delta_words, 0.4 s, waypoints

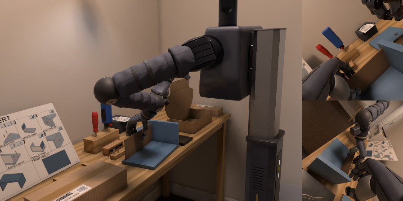R 32 381 1457, -16 98 8, -52 -1 -85, 23, tips 15 28 125, 21 66 125, 4 66 126, -12 66 122, -28 69 109. L -76 480 1322, -7 99 12, 77 13 -63, 32, tips 15 -23 124, 21 -71 125, 6 -67 125, -12 -68 122, -28 -70 109. Base. Camera 569, -1 23 97, 100 4 0

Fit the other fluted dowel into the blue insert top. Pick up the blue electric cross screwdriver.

R right 0 tipaway 0 open 1t500500500i500500500m500501500r500501500l500500500 L left 1 up 6 near 1 tipright 1 close 1t500498500i500501500m499499500r499498500l500499500 B500500500
